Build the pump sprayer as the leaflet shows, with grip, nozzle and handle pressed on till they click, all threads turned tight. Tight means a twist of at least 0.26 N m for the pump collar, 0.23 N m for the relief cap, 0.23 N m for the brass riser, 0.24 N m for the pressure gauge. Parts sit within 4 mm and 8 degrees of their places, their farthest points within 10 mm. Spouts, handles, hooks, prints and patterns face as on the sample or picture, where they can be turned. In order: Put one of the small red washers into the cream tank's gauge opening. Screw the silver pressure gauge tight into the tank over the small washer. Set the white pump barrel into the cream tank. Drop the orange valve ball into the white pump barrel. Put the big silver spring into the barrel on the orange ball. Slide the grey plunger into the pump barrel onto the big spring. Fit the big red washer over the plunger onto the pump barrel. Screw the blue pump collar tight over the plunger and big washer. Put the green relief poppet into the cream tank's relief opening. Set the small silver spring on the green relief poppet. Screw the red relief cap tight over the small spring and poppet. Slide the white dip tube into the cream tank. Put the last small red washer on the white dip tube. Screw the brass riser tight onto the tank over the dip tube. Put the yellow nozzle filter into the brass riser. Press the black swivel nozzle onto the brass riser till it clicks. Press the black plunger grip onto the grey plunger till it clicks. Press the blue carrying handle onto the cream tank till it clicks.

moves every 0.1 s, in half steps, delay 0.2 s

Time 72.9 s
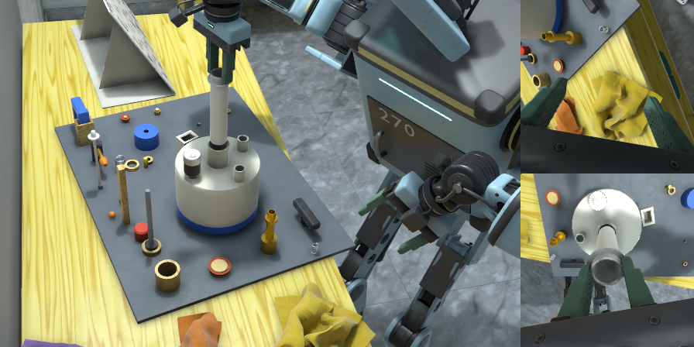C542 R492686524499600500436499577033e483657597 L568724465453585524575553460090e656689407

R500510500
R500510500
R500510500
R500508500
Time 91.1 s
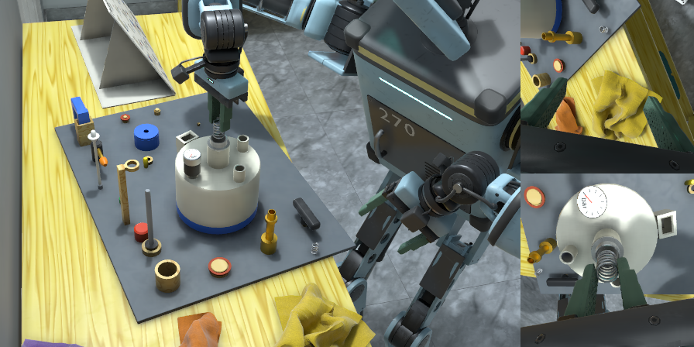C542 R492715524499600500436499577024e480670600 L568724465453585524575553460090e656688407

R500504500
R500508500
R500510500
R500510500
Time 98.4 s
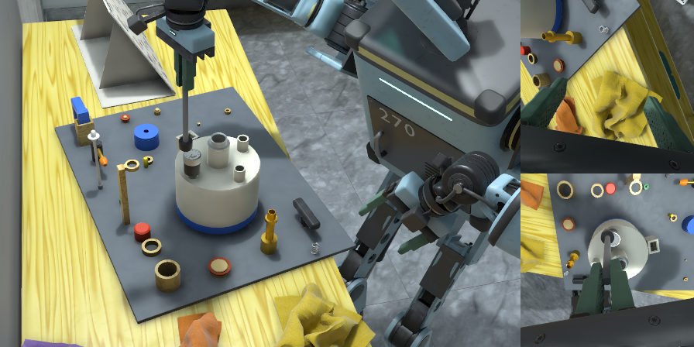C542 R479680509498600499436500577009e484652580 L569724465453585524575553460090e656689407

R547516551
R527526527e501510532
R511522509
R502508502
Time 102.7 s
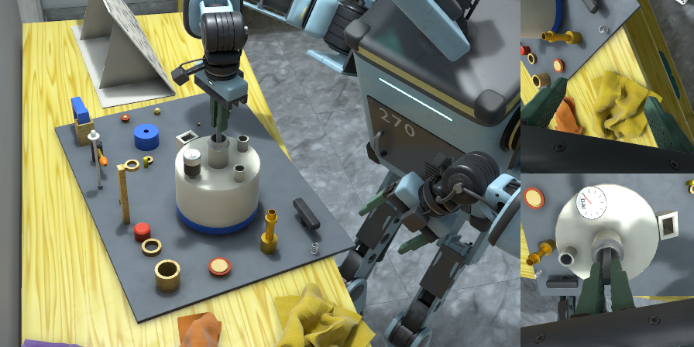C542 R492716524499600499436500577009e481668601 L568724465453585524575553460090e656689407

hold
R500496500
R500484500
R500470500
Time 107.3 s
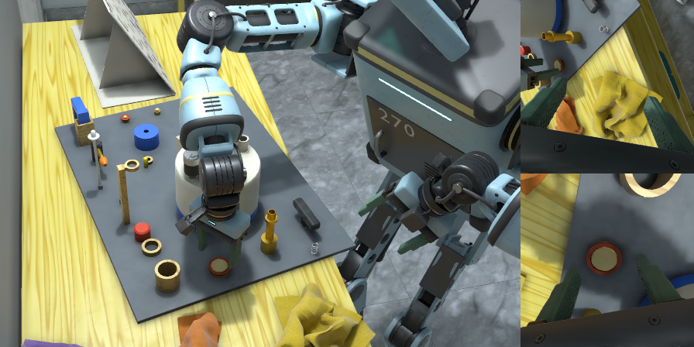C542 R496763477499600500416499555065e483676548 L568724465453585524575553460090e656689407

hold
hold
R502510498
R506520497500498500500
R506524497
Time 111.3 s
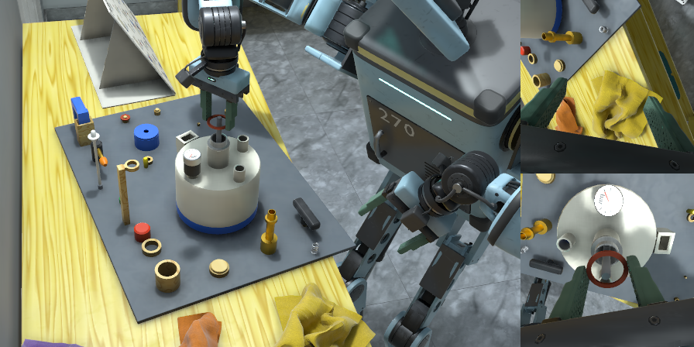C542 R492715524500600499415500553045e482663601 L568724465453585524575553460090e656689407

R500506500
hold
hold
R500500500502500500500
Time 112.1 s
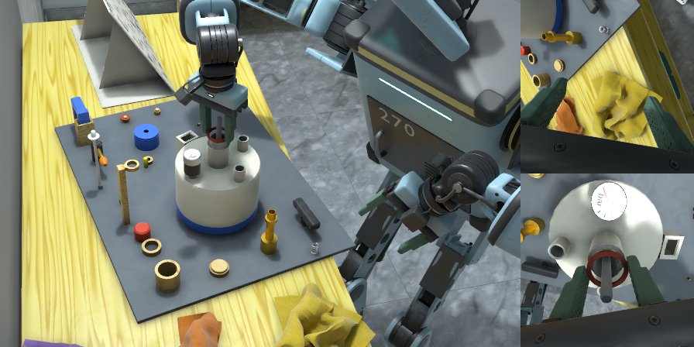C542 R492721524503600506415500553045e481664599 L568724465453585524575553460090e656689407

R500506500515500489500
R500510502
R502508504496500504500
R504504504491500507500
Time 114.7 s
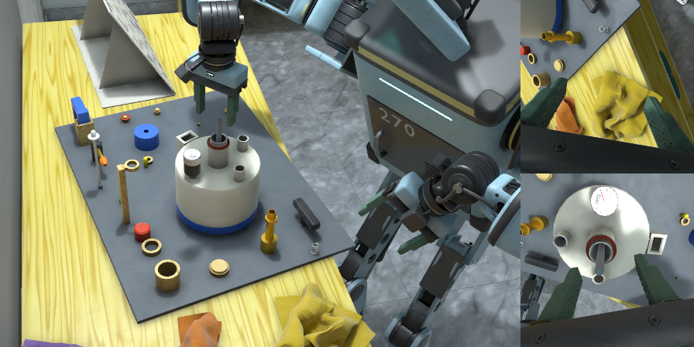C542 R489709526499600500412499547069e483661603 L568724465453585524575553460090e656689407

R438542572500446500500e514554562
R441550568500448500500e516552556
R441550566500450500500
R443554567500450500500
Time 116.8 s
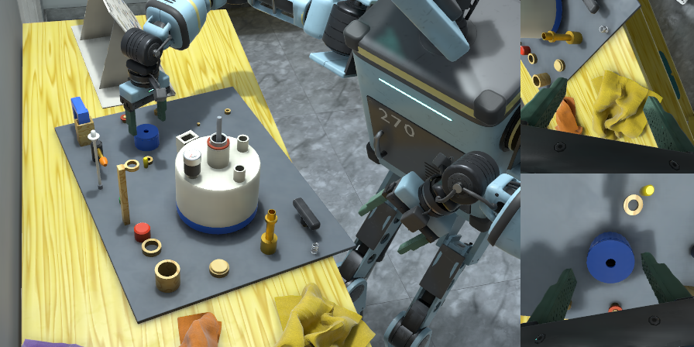C542 R446759576500600499430499429076e496689635 L568724465453585524575553460090e656689406

R494542499
R498532500500500500500
R500518500
hold
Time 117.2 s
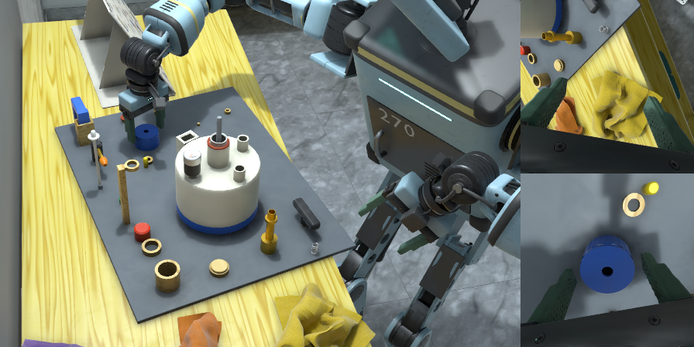C542 R445766575499600500431499428076e494689633 L568724465453585524575553460090e656689406

hold
R500500500500500500460
R500500500500500500460
R500500500500500500460
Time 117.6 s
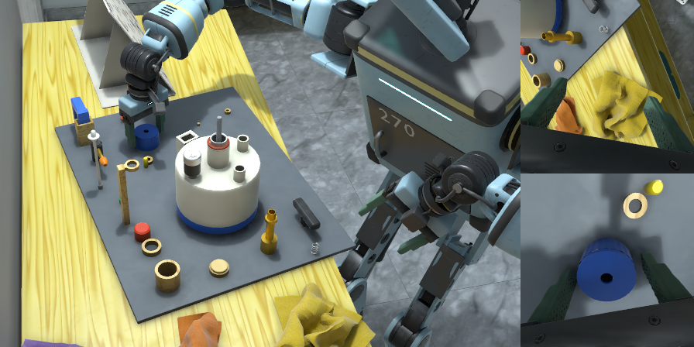C542 R445768575499600500430499428076e493689632 L568724465453585524575553460090e656689406

R500500500500500500460
R500500500500500500490
R500500500500500500490
R500500500500500500490
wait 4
R502494500
R502484500500498500500
R507460493500488500500
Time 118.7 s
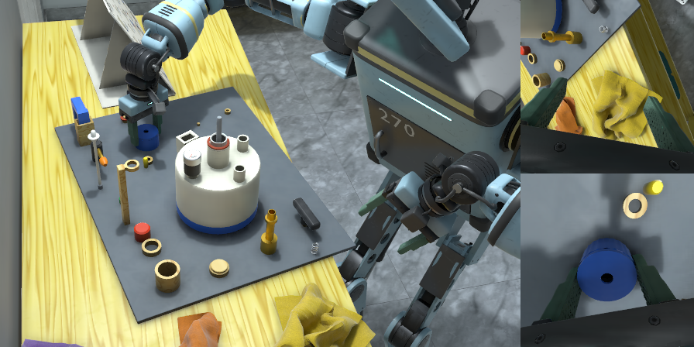C542 R445768575499600500430499428058e493689632 L568724465453585524575553460090e656689407

R516438480500476500500
R528424467500462500500
R536418457502448500500
R541418452502440500500
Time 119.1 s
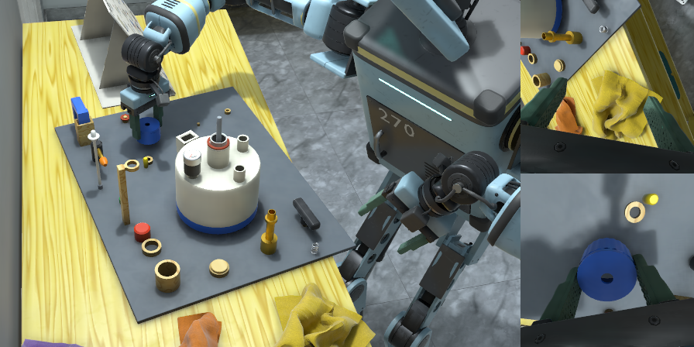C542 R447760573499600500437499422058e495689634 L568724465453585524575553460090e656689406

R543420448500436498500
R545422448500434498500
R548424447500432498500
R548426447500432498500e479470470
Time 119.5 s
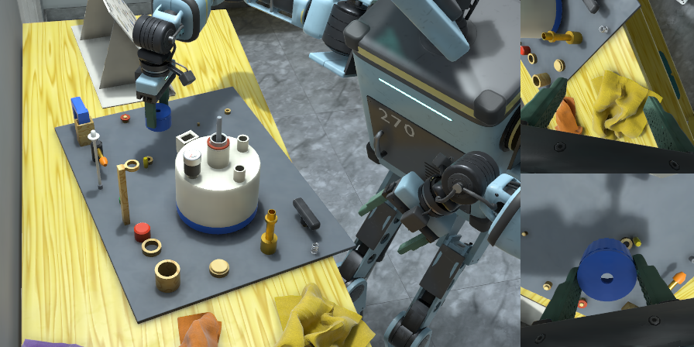C542 R456741563498600500477500403058e493687632 L568724465453585524575553460090e656689406

R548426445500430500500e479462466 Le502496500
R548426445500428500500
R550430445500430498500
R550428443500428498500
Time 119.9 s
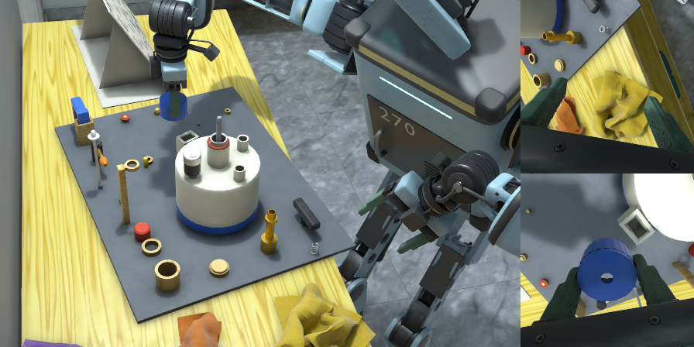C542 R466724551498600500529500404058e489680625 L568724465453585524575553460090e656688407

R550432443500426500500
R552434439500424500500e486448442
R555440437500422500500
R555454437500420500500
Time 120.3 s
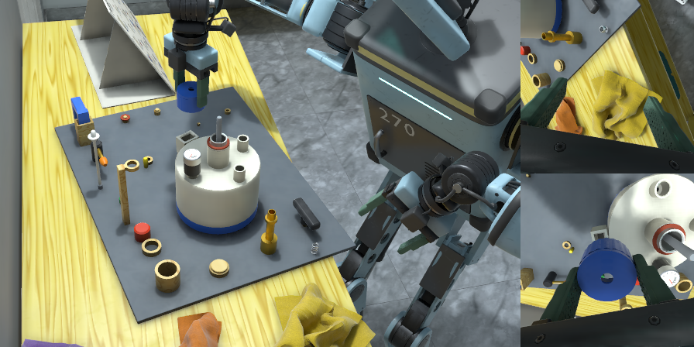C542 R478709539499600500576501435058e485672615 L568724465453585524575553460090e656688407

R550476441500424498500
R534508461500450498500
R516530484500478500500
R504524496498492500500
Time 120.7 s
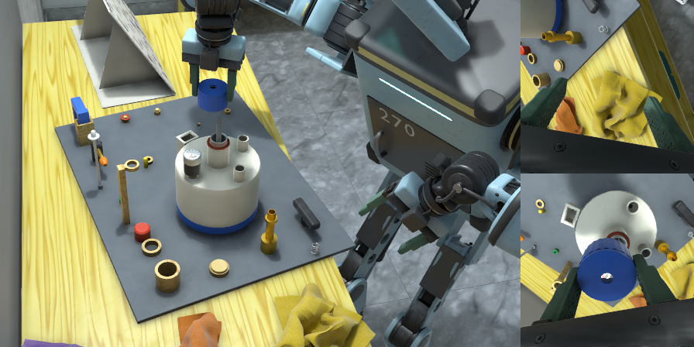C542 R490699526499600500599501489058e482663600 L568724465453585524575553460090e656688407

hold
hold
R500500500
hold
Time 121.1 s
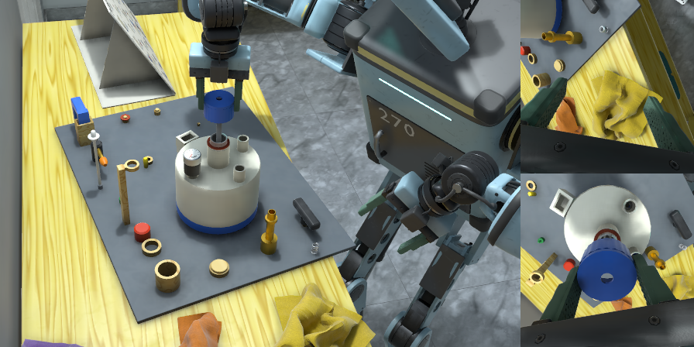C542 R492703523499600500600501499058e481664599 L568724465453585524575553460090e656688407

R500506502
R500510502
R500510502e502498504
R500510500
R500510500
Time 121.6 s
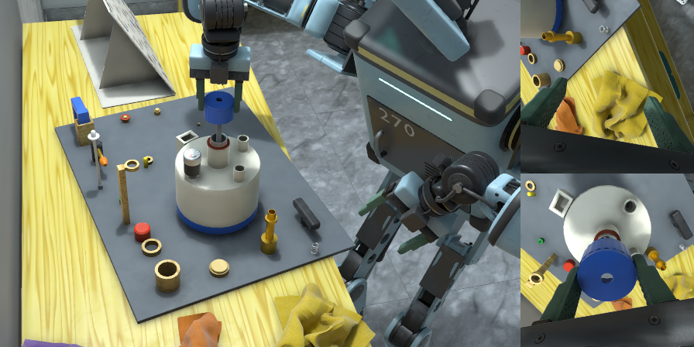C542 R492705524499600500600501499058e481665599 L568724465453585524575553460090e656688407

R500512500
R500512500
R500512500
R500510500
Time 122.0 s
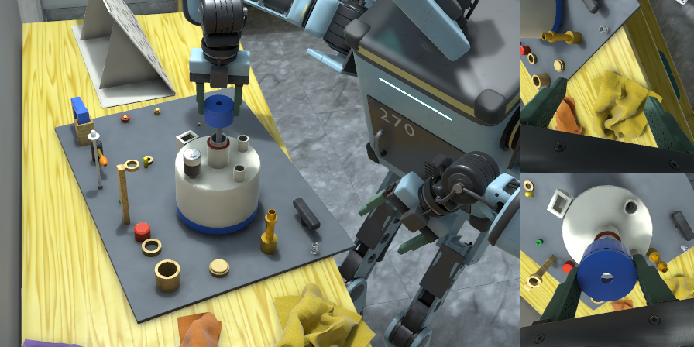C542 R492707524499600500600501499058e481665600 L568724465453585524575553460090e656688407

R500510500
R500510500
R500510500
R500510500
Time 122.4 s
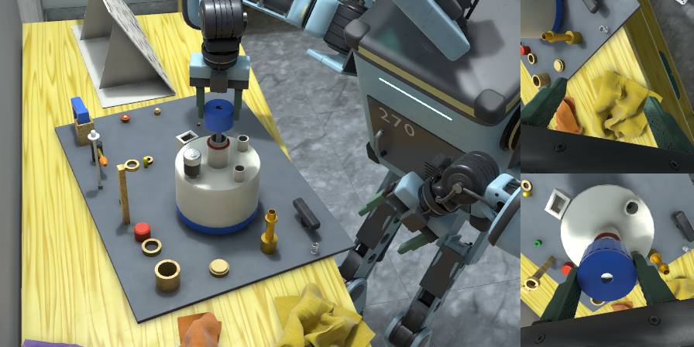C542 R492709524499600500600501499058e481666600 L568724465453585524575553460090e656688407

R500512500
R500512500
R500510500
R500510500
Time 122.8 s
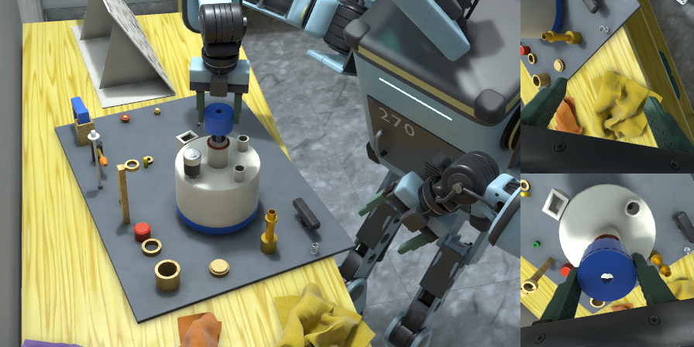C542 R492712524499600500600501499058e480667600 L568724465453585524575553460090e656688407

R500512500
R500512500
R500510500
R500510500
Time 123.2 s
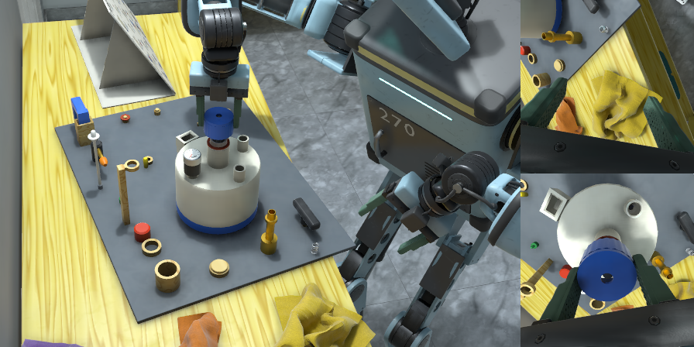C542 R492714524499600500600501499058e480668600 L568724465453585524575553460090e656688407

R500510500
R500510500
R500510500
R500512500
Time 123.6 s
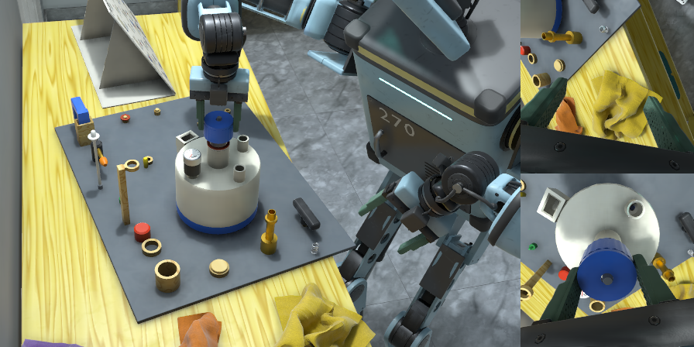C542 R492717524499600500600501499058e480669600 L568724465453585524575553460090e656688407

R500512500
R500510500
R500510500
R500510500
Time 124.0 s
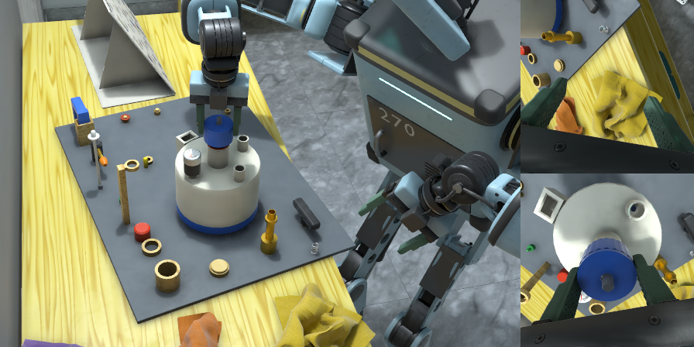C542 R492719524499600500600501499058e480670600 L568724465453585524575553460090e656688407

R500510500
R500512500e502494500
R500512500e502494500
R500510500e500502502
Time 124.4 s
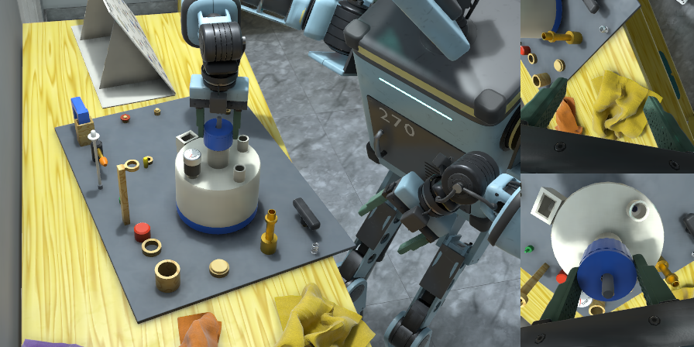C542 R492721524499600499600501499058e480671600 L568724465453585524575553460090e656688407

R500510500e498508502
R500510500
R500512500
R500500500 L500500500
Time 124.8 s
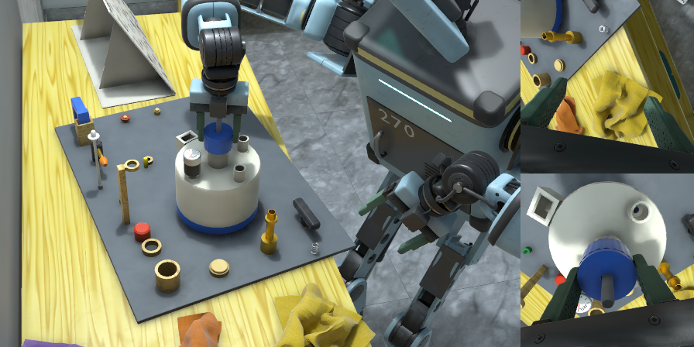C542 R492724523499600499600501499059e480671600 L568724465453585524575553460090e656688406

hold
hold
hold
hold
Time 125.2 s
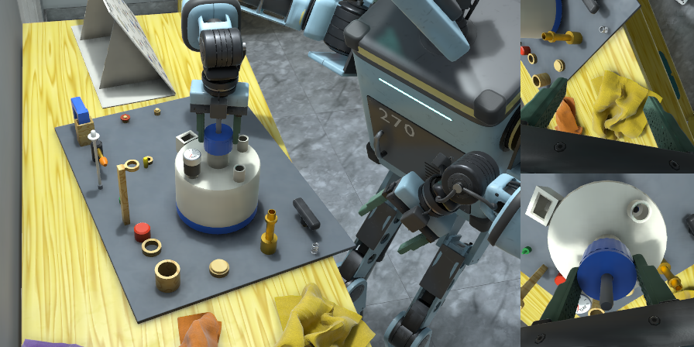C542 R492724523499600499600501499058e480672600 L568724465453585524575553460090e656688407

hold
R500500500500508500500 L498500502
R500502500500546498500 L486502515
R500504502500588498500 L471506531
R500506502500606498500e502494500 L451510551
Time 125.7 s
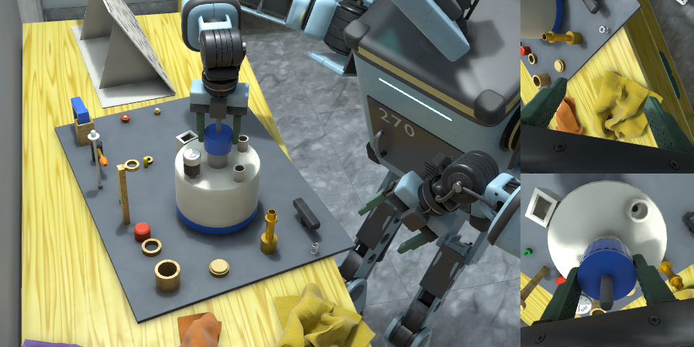C542 R492724523499600499600501492058e480672600 L568724466453585524575553460090e656688406

R500506502500608498500 L437512568
R500506502500608498500 L432514576500502500500
R500506502500610498500e502494500 L430514575e375502528
R500506500500610498500 L428512575e380500536
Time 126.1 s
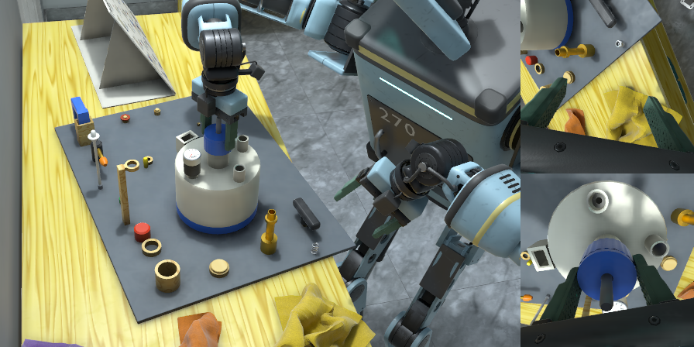C542 R492724523499600500565500424058e480671600 L557726478453585524575553460090e636689407

R500506500500610500500 L428512575e387502547
R500506502500610500500 L428512577e394504554
R500506502498610500500 L428512577500502502500e401506560
R500506500500608500500 L430516573e413508562
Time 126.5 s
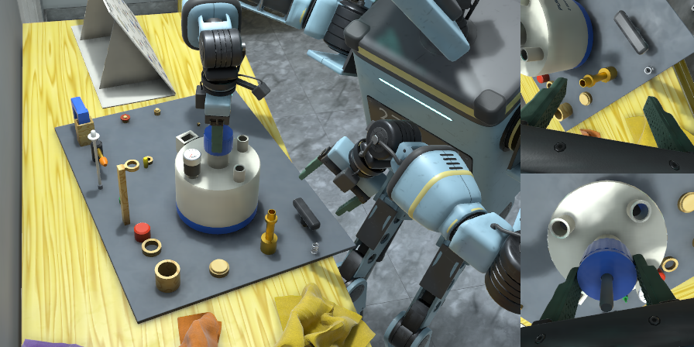C542 R492724524499600500487500401058e480669600 L541729495453585525575553460090e610690414

R500506500500610500500 L430520573e421510566
R500506500498610500500 L435532564e435518562
R500506502500610500500 L445544551
R500506500500610500500 L463544530
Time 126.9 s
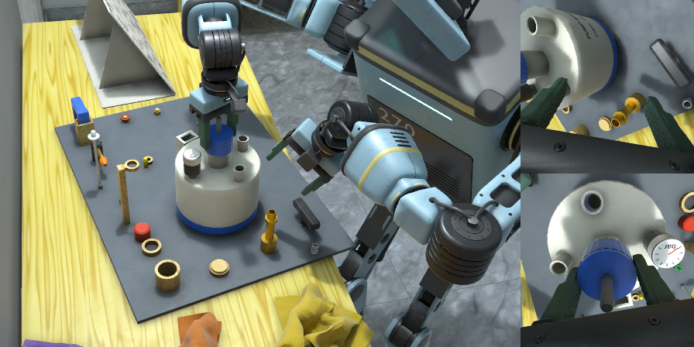C542 R492725524499600500418500442058e481667600 L525733512453585525574553459090e590691428

R500506500500608500500 L481536512
R500506500500610500500e502494500 L492530503
R500506500500610500500 L494522501
R500506500500610500500e504488500 L496512502
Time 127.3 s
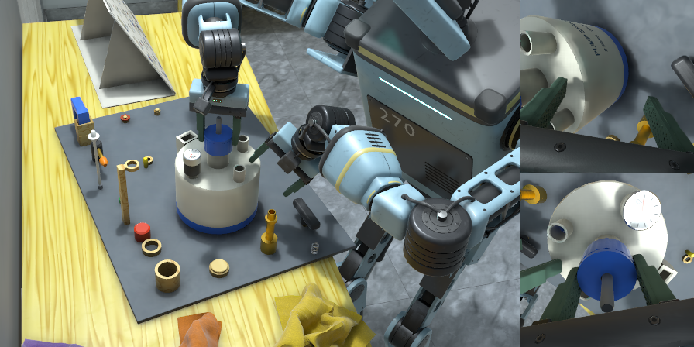C542 R492725524500600500402500521058e481667601 L518742518453585525574553459090e582697437

R500506500500610500500
R500506500500610500500
R500506500500608500500
R500506500500608500500e502492498
